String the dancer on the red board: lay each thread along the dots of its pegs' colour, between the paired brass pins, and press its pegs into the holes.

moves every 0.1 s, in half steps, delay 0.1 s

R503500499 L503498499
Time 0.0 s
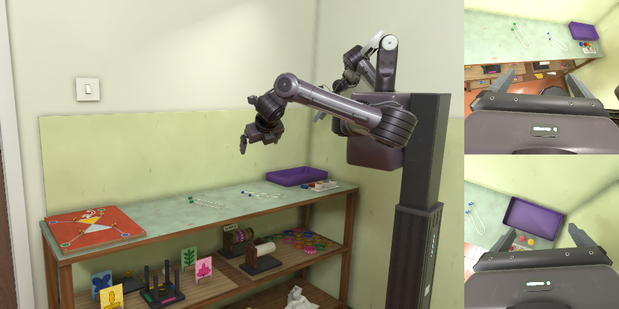C511 R617546747457585530550495586110e635469656 L523551547492564577592474531110e601524475

B500502499
B501508498
R503498499 B502517496
B502525494
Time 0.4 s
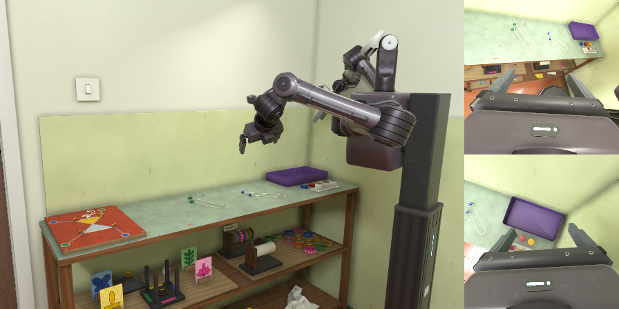C511 R617547747457585530551496586110e634470655 L522550547492564576592475531110e600524474

B503533492
B503540490
B504545489
B505550488
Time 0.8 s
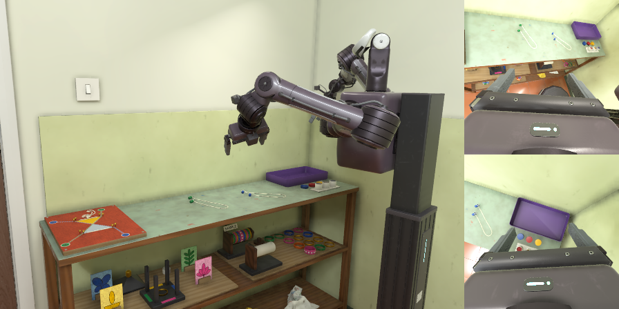C511 R609546737458585531553495585110e625469646 L508551540495564577592474528110e587524466

B505554487
B505557485
L501500498 B506559485
B506560485
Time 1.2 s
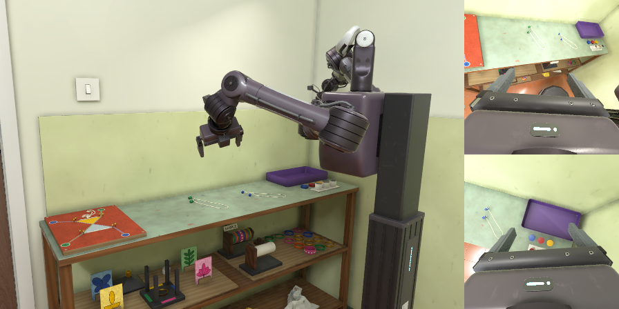C511 R597546723460585533556495582110e610470632 L488551531498564577594474524110e564524454

B506559485
B506557485
B505555486
B504552487
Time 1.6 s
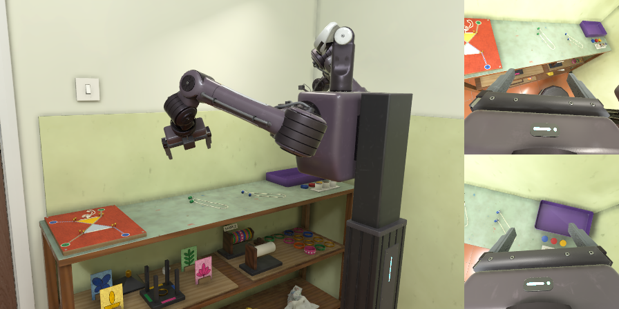C511 R583546709461585535560495580110e592470617 L465551521502564577595474520110e538524441

B504547489
B504540490
B503534491
B503527493
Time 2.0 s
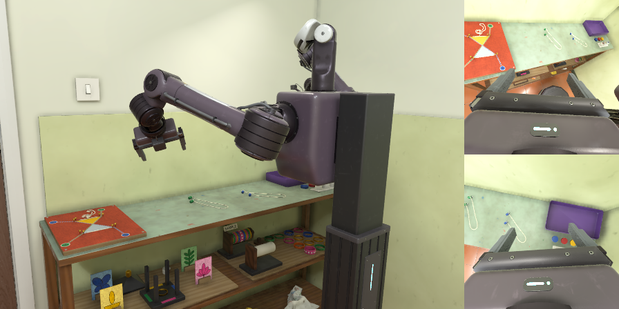C511 R572546698463585536563495578110e577469606 L448551515504564577595474516110e517524432

B502519495
B501511497
hold
hold
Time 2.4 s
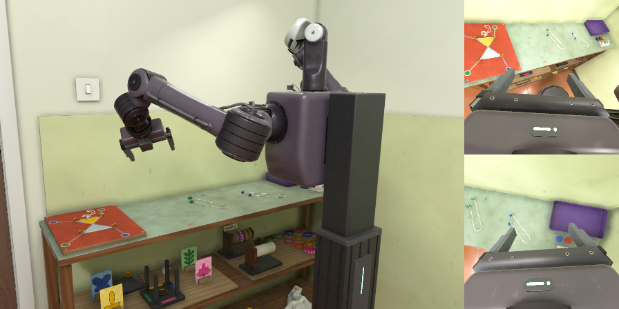C511 R568546694463586536564495577110e571470602 L441551513505564577595474515110e507524428

hold
hold
hold
hold
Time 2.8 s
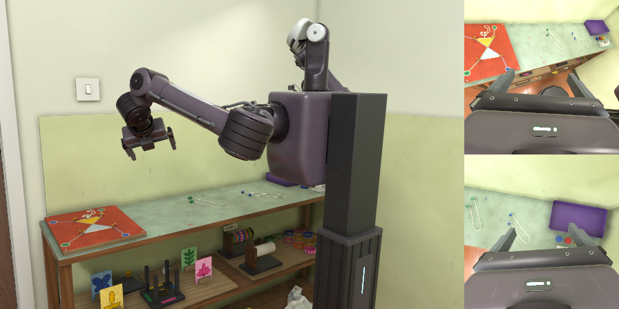C511 R569546695463585536564495577110e571469601 L442551513505564577595474515110e507524428

hold
hold
hold
R505512503506490494496 L507502516497500498500
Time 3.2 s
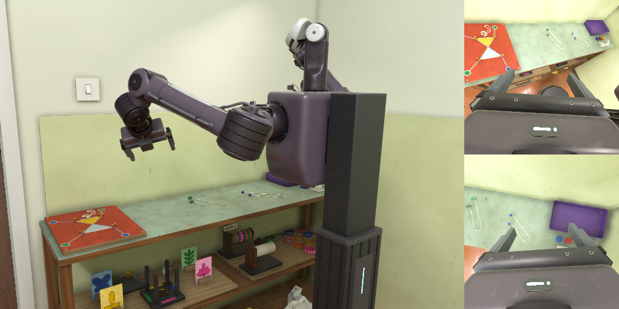C511 R569546694463585536564495577110e571469601 L442551513505564577595474515110e507524428

R504526505511480488486 L513506535492498493492
R505546507521464479500 L521514557490494485500
R508564511529448468477 L530520574490488481485
R510582515537436459500 L539528590488484477500
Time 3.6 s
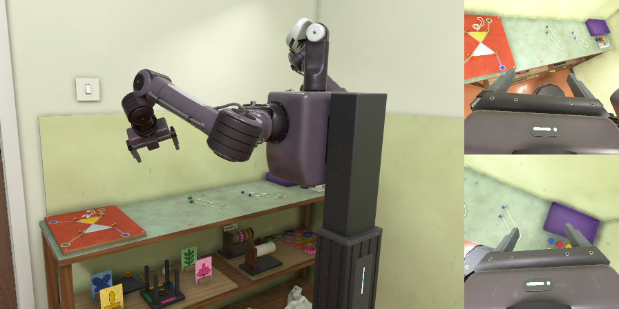C511 R569554696466585539545478587089e567473603 L445553522508568573592468520102e502525429

R514594517541426452484 L546532599486480476492
R514598517540422444500e451572518 L547534604489478475500e418510528
R514598517538422443484e460566514 L547534604489476475492e408506538
R512598516536420440500e475556516 L547534601489476475500e397496553
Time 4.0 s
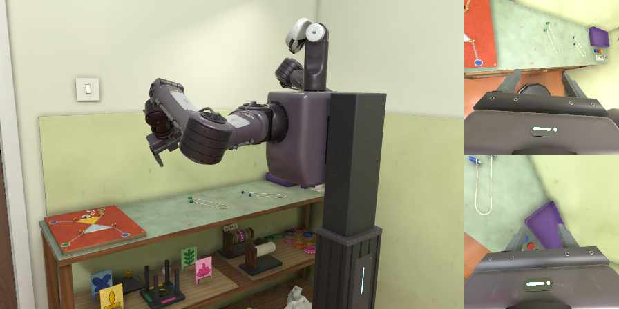C511 R571574700475584547480447583060e556487607 L454561545510573567581454537081e487527433

R515598515534422439488e480554516 L548536600490476476492
R513592514529428443500e479556513 L549536601491476479500
R511580513525438447494e483554514 L549538601491476479492
R508560511519452458500e486546508 L548538600491476479500
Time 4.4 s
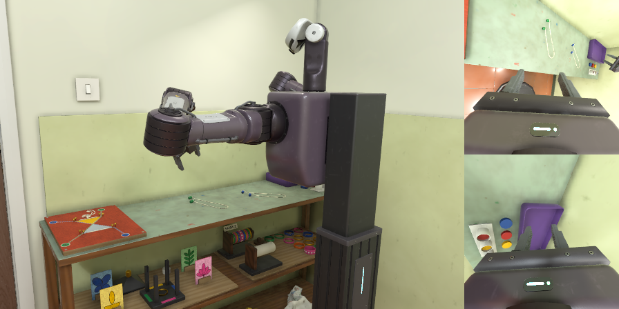C511 R573595703482582555420455541035e551500610 L464569567512577563564445554065e465526447

R506542506512468470500e491532504 L547538597491476479492
R503522502507482483500e496516503 L546536594493474480500
R504506500 L549538593494472478492
L549538593496472479500
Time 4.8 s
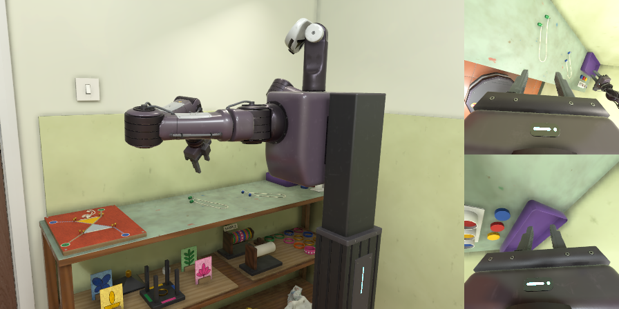C511 R574604705486580559406470518034e549506612 L474578589513579561543441568049e447526472

R504500497500500500500 L549540593495470481493
L547540592493468480500
L548540591494468478495e497522624
L549540589496468475500e508522612
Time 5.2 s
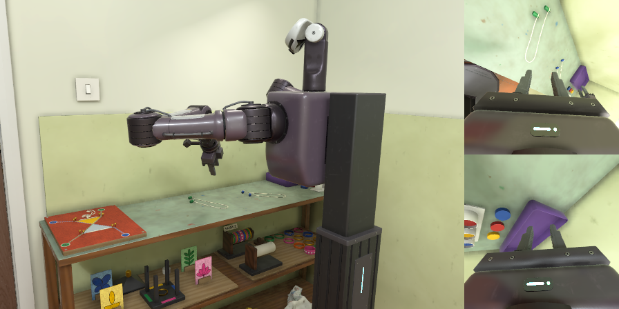C511 R574604705486580559406470518034e548507611 L485587610512580559516439578035e440531500

L549538589497466473500
L550538587499464470500
L551538585499462465500
L549540585498460462500
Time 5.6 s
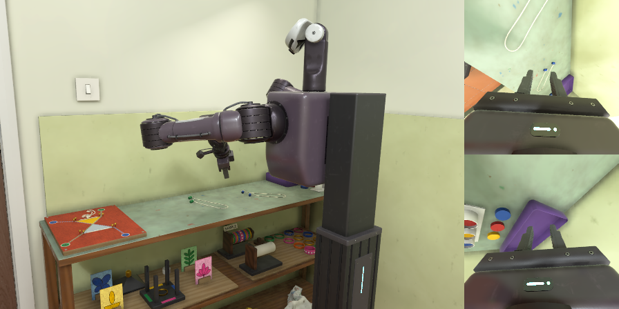C511 R574604705486580558406470518034e548507611 L496595629514578561482442579035e443537523

L549540585499458461500
R501498498 L552540584498456458500
L553538582497456457500e554548564
L551538581496454454500e560546561
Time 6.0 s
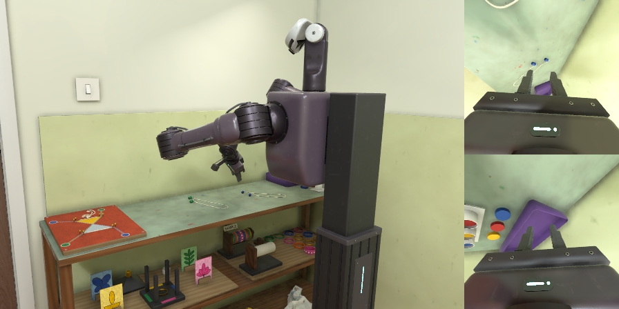C511 R574604705486580558406470518034e548507611 L508604648518575564442455568035e453548539

L550538578494452453500
L548534566493454455500
L542526553494456458500
L529520534494464465500
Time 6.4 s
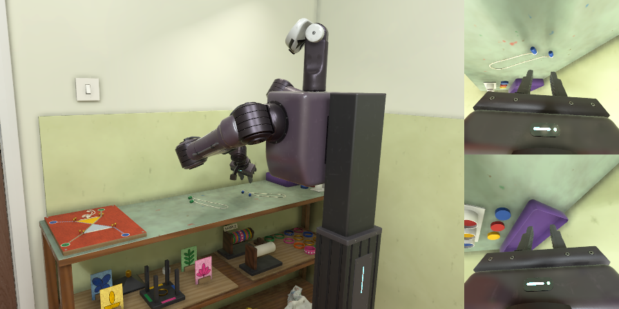C511 R575604705486580558406470518034e548507611 L520611665520572567411484544035e466558551

L520514518494472474500
L509506505496484486500
hold
hold
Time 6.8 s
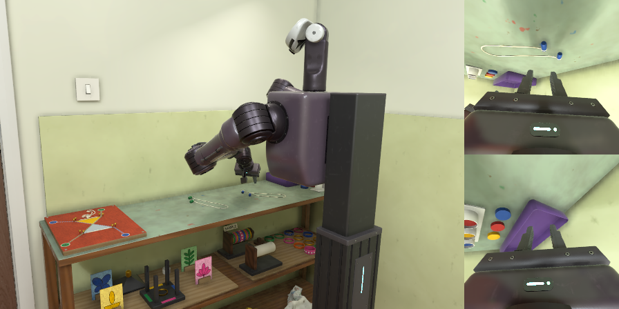C511 R575604705486580558406470518034e548507611 L524614669520571568404500528035e474564554

hold
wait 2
R500496496
L498496495
hold
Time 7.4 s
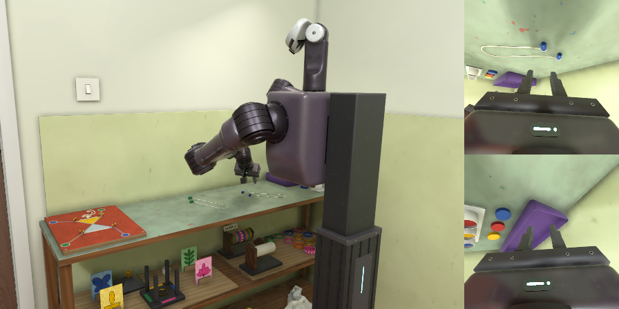C511 R575604705486580558406470518034e548506611 L523614669520571568404500528035e474564554

hold
R499496497
hold
L499504497500498500497
L500516496500494500500
L500534496500490500500
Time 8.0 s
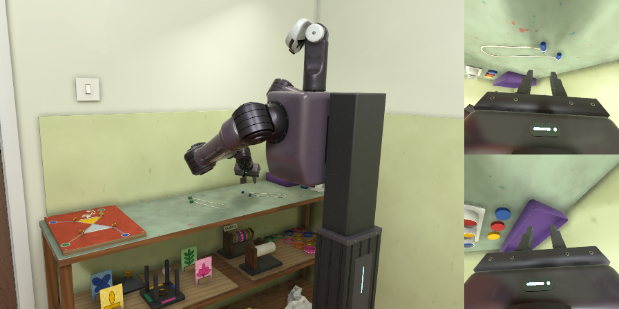C511 R574603705486580558406470518034e548506611 L523614668519571568404500527035e474564553

L498550495502488501500
L499556493503488499500e514518496
L498550495503490499500
L498536495500494500500
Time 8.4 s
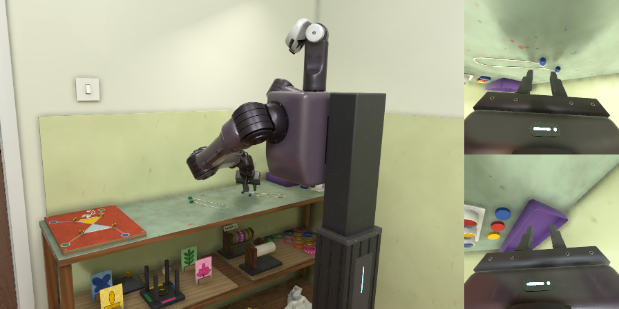C511 R575603705486580558406470518034e548506611 L523625668514571569402500519035e476568552

L500522496500496500492
L499508497500498500468
hold
hold
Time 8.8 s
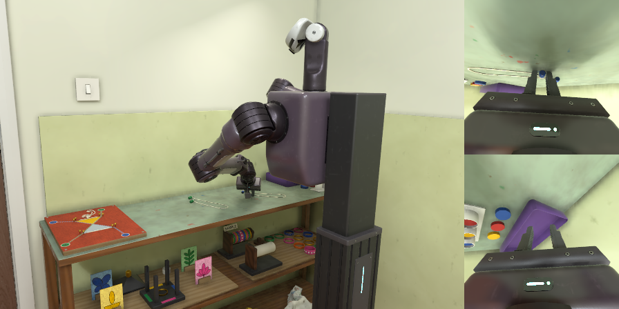C511 R574603705486580558406470518034e548506611 L523630667511570570401500516013e478570552

hold
L497498498
L497490498501502503500
L489478491501508510500
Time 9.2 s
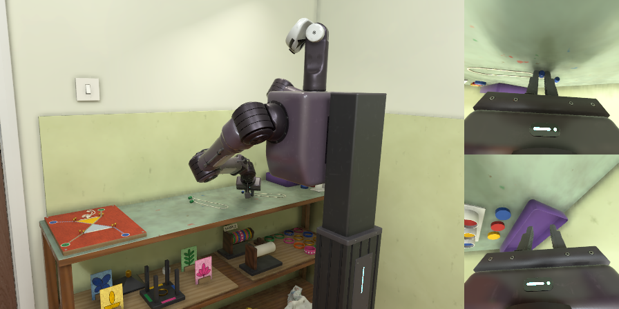C511 R574604705486580558406470518034e548506611 L523630667511571570401500516012e478570552

L476468482500518521500
L455466470499532538500
L433468456499546559500
L416474446498560574500e434426486
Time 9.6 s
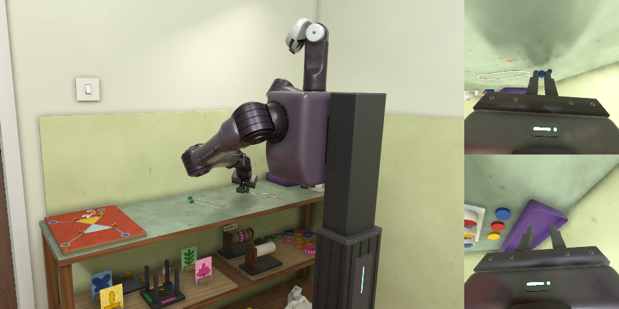C511 R575603705486580558406470518034e548506611 L516624663508573568409478534012e471565550

L407480441494568581500e436416483
L402482438490572584500e444416478
L402482438487576584500e452416476
L402484438484576583500e460420473
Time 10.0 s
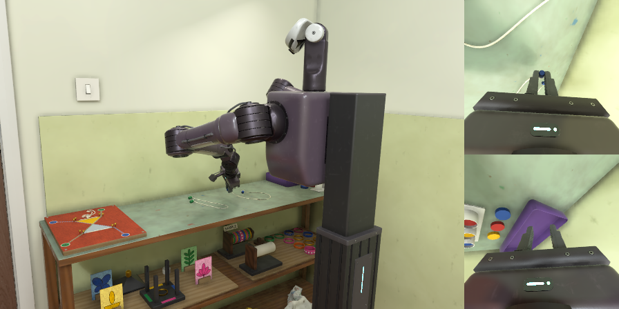C511 R574604705486580558406470518034e548506611 L495619650496577564466439571012e457548546

L403484437480576581500e468424471
L407484441479572575500e478428474
L416486449479564566500e482438479
L436490460482552552500
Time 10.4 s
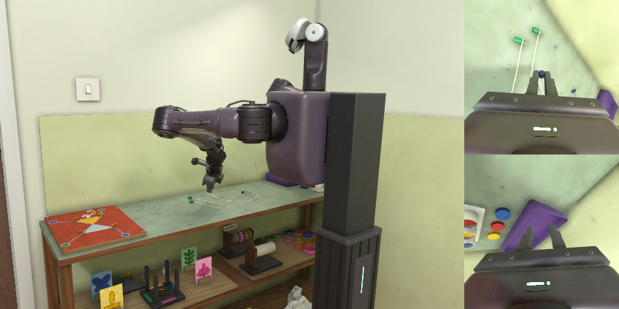C511 R574603705486580558406470518034e548506611 L474616638484580558544453577012e449530539

L458492472488536534500
L477494483492520518500
L493496492496508507500
hold
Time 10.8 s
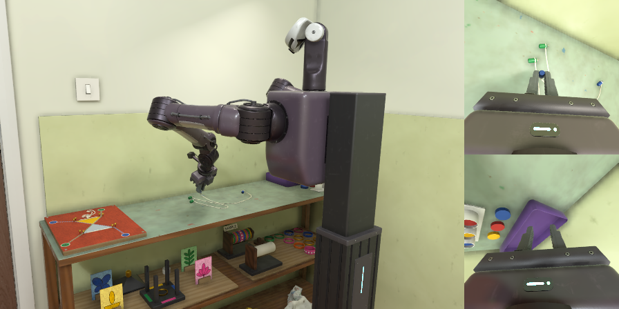C511 R574603705486580558406470518034e548506611 L465615632479580556569472566012e447523535

hold
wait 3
L502498501
hold
hold
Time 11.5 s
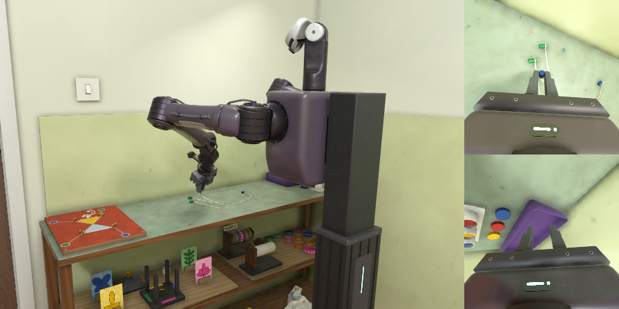C511 R574603705486580558406470518034e548506611 L466615633479580556569472566012e447523535

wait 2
R500498500
R501498503503500504500
R502496508504498505500e501516507
R501494510506496506500e497524505
